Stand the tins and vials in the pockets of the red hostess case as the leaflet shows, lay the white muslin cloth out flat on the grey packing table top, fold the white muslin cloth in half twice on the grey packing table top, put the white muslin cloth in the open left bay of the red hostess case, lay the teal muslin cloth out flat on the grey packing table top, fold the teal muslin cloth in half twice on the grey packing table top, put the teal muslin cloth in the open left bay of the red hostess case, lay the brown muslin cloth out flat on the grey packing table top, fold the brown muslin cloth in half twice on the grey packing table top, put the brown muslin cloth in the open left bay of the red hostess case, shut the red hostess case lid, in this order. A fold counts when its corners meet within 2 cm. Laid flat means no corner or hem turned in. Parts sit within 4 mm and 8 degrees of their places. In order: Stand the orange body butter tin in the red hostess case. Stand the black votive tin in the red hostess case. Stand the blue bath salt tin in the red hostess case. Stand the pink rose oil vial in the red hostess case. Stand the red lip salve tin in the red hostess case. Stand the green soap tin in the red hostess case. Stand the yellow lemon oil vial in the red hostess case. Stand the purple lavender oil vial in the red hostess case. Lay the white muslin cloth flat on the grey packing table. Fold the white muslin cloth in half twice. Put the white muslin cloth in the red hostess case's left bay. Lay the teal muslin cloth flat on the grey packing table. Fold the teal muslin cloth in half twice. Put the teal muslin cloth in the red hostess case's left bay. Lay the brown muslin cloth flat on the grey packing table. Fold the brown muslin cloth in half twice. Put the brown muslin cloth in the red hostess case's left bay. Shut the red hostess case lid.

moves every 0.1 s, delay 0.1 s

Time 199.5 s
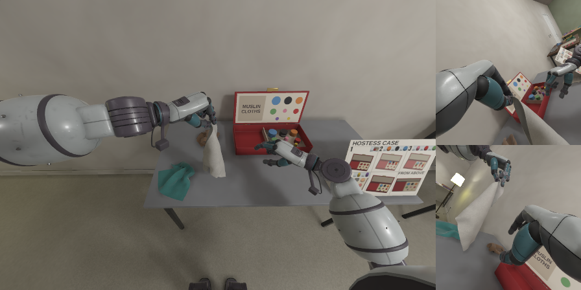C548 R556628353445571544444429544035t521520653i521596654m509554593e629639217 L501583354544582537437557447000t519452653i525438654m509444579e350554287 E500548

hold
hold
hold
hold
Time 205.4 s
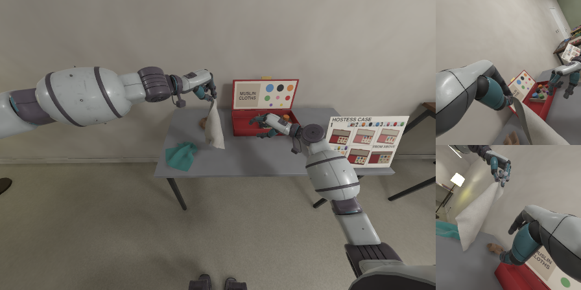C548 R556628396445571544444429544035t521520653i521596654m509554593e621639258 L501583397540582541442557442000t519452653i525438654m509444579e363552305 E500548

L500500501500486500500
L500500501501486500500
L500500501501486500500
L500500501500486500500
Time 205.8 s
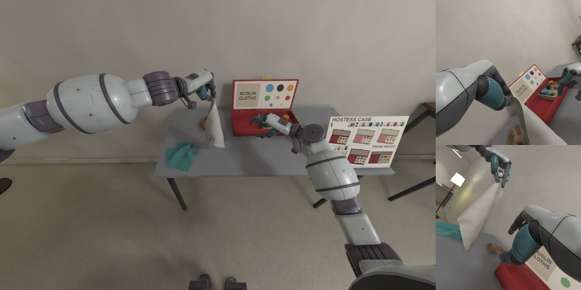C548 R556628396445571544444429544035t521520653i521596654m509554593e621639258 L501583398533582547453557433000t519452653i525438654m509444579e366560307 E500548

L501500501500487501500
L500501501500486501500
L500500501501486500500
L500500501501486500500e516505514
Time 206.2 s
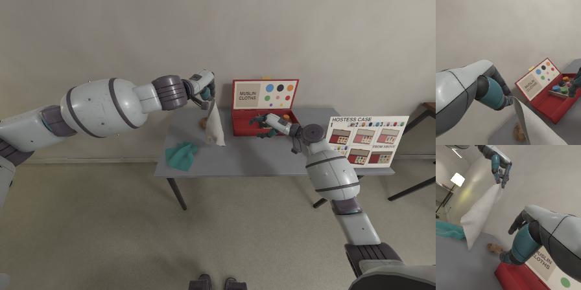C548 R556628396445571544444429544035t521520653i521596654m509554593e621639258 L500583399522582553469557424000t519452653i525438654m509444579e371565311 E500548

L501501501500486501500
L501501502500486501500
L501500502500487501500
L501501502500486501500
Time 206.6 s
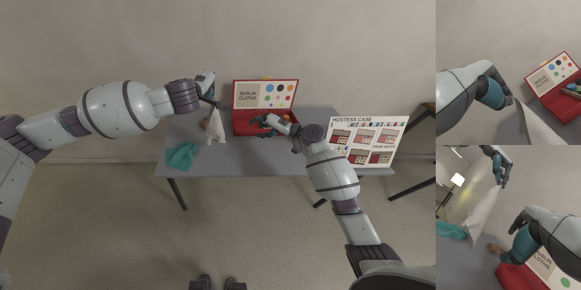C548 R556628395445571544444429544035t521520653i521596654m509554593e622639258 L500583399513582556483558420000t519452653i525438654m509444579e378568316 E500548

L500501501500486501500
L501501501499486501500e523502516
L501500502499486501500
L501499502500486501500
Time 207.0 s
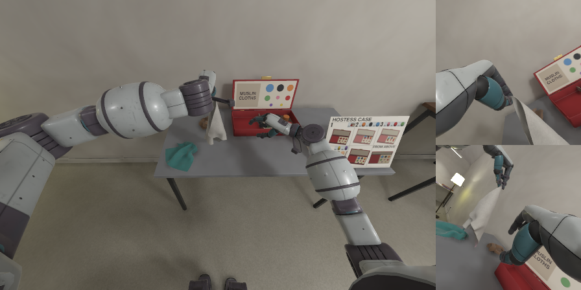C548 R556628395445571544444429544035t521520653i521596654m509554593e622639258 L499583400500582558501558418000t519452653i525438654m509444579e386570322 E500548

L501501502500486501500
L501501502500486501500
L501500502500486501500e525499514
L501501503499486501500
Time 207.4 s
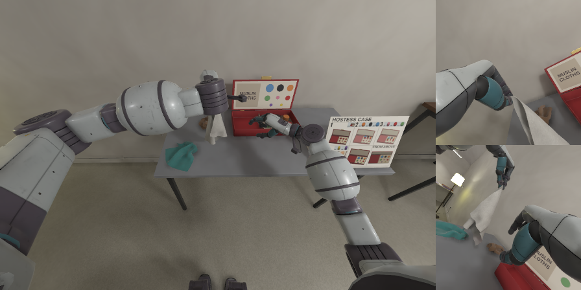C548 R556628396445571544444429544035t521520653i521596654m509554593e621639258 L498583401489582557517558420000t519452653i525438654m509444579e396572328 E500548

L501500503499486501500
L501501502499487500500e524497512
L503501502500489500500e518475514
L502499502500491501500e512452516
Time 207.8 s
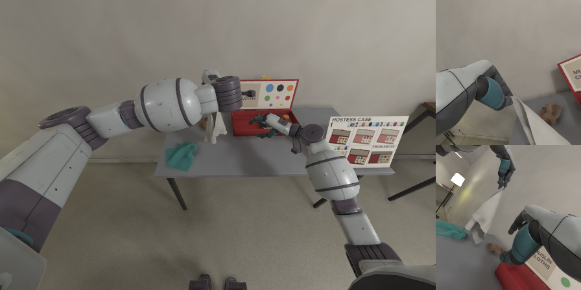C548 R556629396445571544444429544035t521520653i521596654m509554593e621639258 L498583402479582553533557425000t519452653i525438654m509444579e406572333 E500548

L501498501500493501500e509443513
L499499500499495500500e507449509
L498498500499497500500
L499500500e502490502
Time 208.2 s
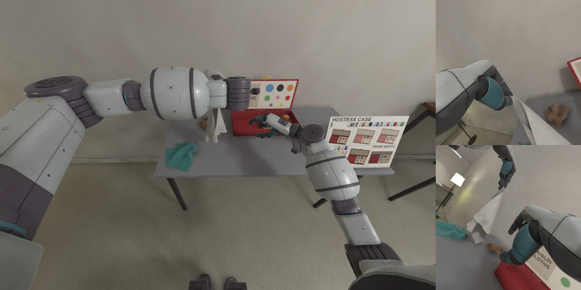C548 R556628396445571544444429544035t521520653i521596654m509554593e621639258 L498583403473581551539558429000t519452653i525438654m509444579e410551338 E500548

Le502497501
hold
hold
hold
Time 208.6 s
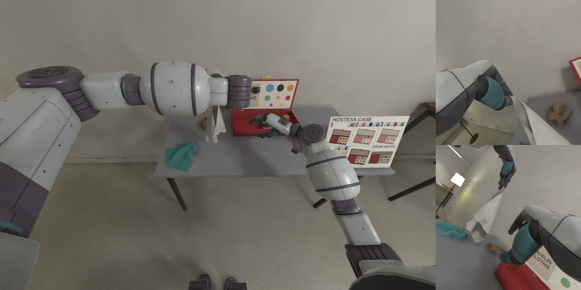C548 R556628395445571544444429544035t521520653i521596654m509554593e622639258 L498583403472582550541557429000t519452653i525438654m509444579e411548338 E500548

hold
L500500499
hold
hold
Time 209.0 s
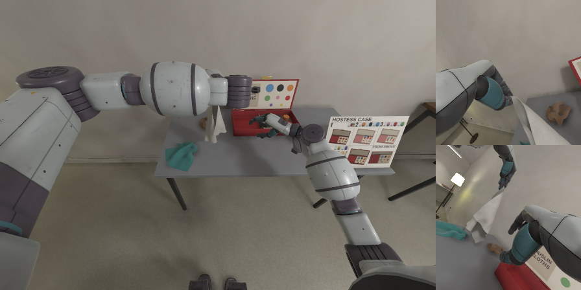C548 R556628395445571544444429544035t521520653i521596654m509554593e621639258 L498583403472582550541557429000t519452653i525438654m509444579e410548338 E500548

hold
hold
hold
hold
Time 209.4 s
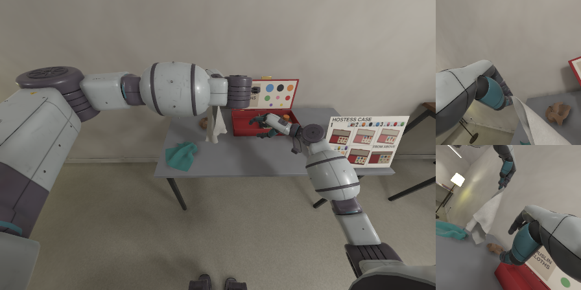C548 R556628395445571544444429544035t521520653i521596654m509554593e621639258 L498583403472582550541557429000t519452653i525438654m509444579e410548338 E500548

hold
hold
hold
hold
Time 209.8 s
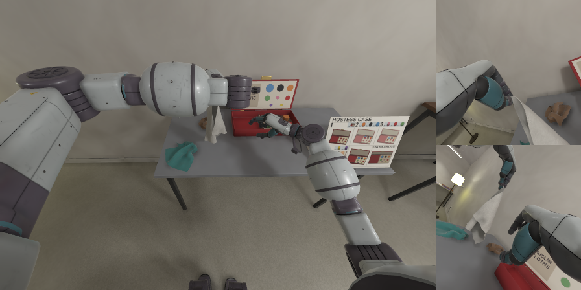C548 R556628395445571544444429544035t521520653i521596654m509554593e621639258 L498583403472582550541557429000t519452653i525438654m509444579e410548338 E500548

hold
hold
hold
hold
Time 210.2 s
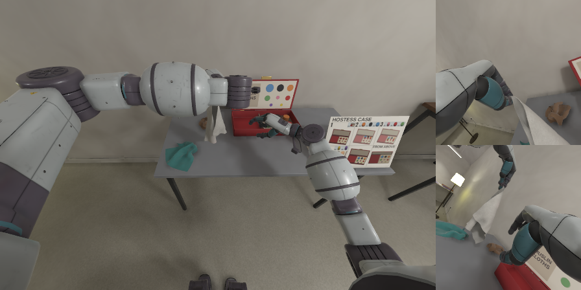C548 R556628395445571544444429544035t521520653i521596654m509554593e621639258 L498583403472582550541557429000t519452653i525438654m509444579e410548338 E500548

hold
hold
hold
hold
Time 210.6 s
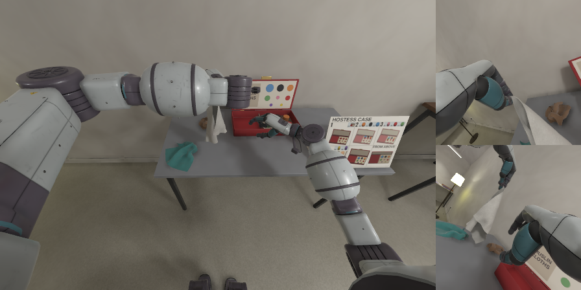C548 R556628395445571544444429544035t521520653i521596654m509554593e621639258 L498583403472582550541557429000t519452653i525438654m509444579e410548338 E500548

hold
hold
hold
hold
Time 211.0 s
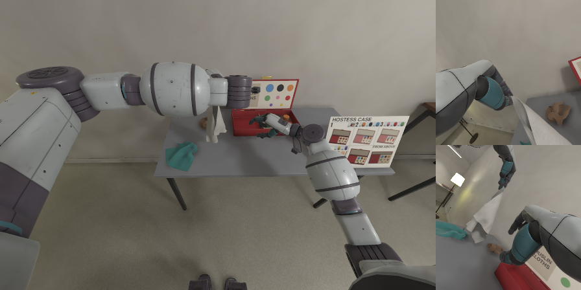C548 R556628395445571544444429544035t521520653i521596654m509554593e621639258 L498583403472582550541557429000t519452653i525438654m509444579e410548338 E500548

hold
hold
hold
hold
Re509493500
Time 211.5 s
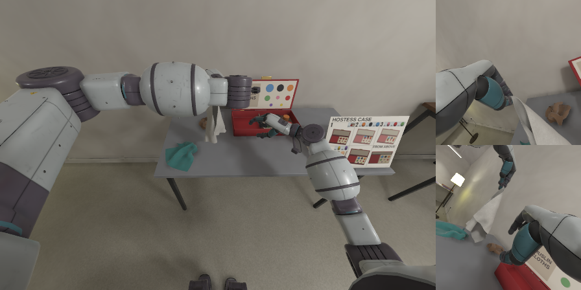C548 R556628395445571544444429544035t521520653i521596654m509554593e621639258 L498583403472582550541557429000t519452653i525438654m509444579e410548338 E500548

Re520486500
Re526481501
Re526480501 L501501500
Re524480502
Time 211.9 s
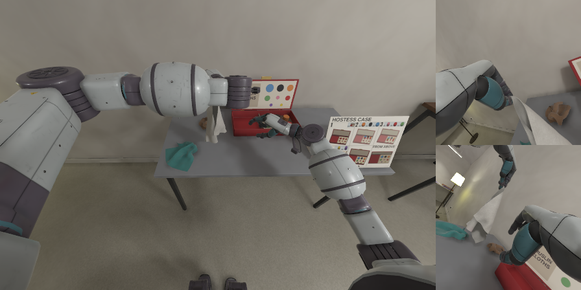C548 R556628396445571544444430544035t521520653i521596654m509554593e629635258 L498583403472582550541557429000t519452653i525438654m509444579e411548338 E500548

R500499500e522480502
Re521480502
Re520479503
R500500499500500501500t500505500i500498500e515484502 L500500500500499500500
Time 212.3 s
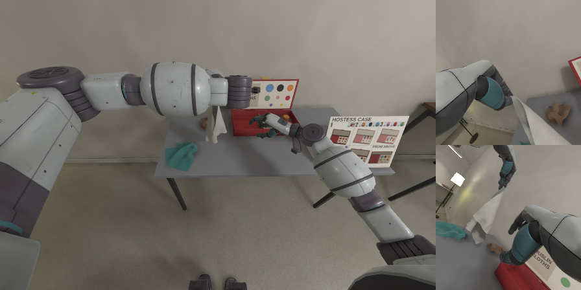C548 R556628396445571544444430544035t521520653i521596654m509554593e639626259 L498583403472582550541557429000t519452653i525438654m509444579e411548338 E500548

R499501499499501502500t500506500i500494500e507494499 L500500500500498500500e503493502
R497501498498503504500t500506500i501491501e501502496 L501500500499498499500e505484503
R496499497498504506500t500504500i500496500 L502498500499497499500e508473503
R495499496497505508500t500504500i501496500 L501499500499496499500e511468503
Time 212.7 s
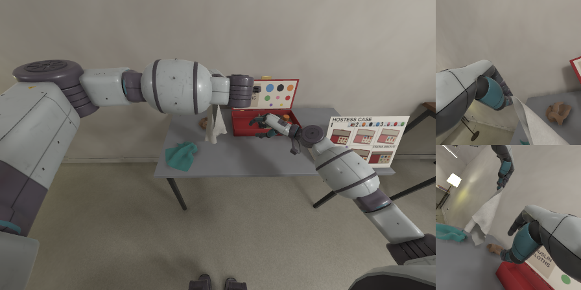C548 R555628395443570544448428547026t522526653i522590655m509554593e643622258 L498583403471582549543557430000t519452653i525438654m509444579e412545339 E500548

R494500496496506510500i500497500 L501499500499494498500e513468503
R493501495496507510500i500495499m500500499 L502500500498494498500e514472503
R493501495496507510500t499500500i499500500m499500500 L502499501498494498500e514475502
R493500496495507511500t500502500i500498500 L501499501498494499500e514478501
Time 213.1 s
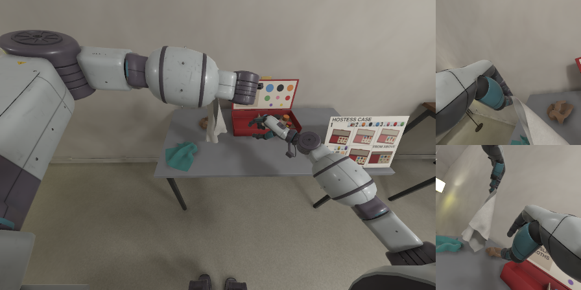C548 R552628393438564546463425555021t522529653i523586654m509554593e641625254 L498583403469584545549555432000t519452653i525438654m509444579e417532340 E500548

R493500495495508511500t501508498i501493499m500500498 L501499500498494499500e514480501
R493500495496508510500t500501500i500499500m501500500 L502499500498494498500e513483501
R492501495496507510500i500502500m500500501e508495495 L502499500499494498500e512485501
R493500496495507510500e512488499 L502499500499494498500e512485501
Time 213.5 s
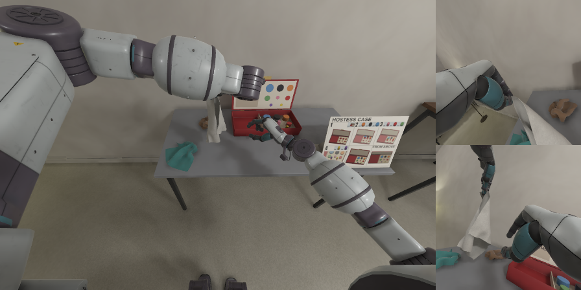C548 R549628392434557549482425564016t522532653i523583654m509554592e642625251 L499583403468585541557552436000t519452653i525438654m509444579e423523341 E500548

R492500495495507510500e519478505 L501500501498494498500e512487500
R492499495496507510500e522471510 L502499501498494499500e512487500
R493500495496507510500e519473511 L501499501499494499500e512489500
R493502495495507510500e511482508 L502500500499494498500e511490500
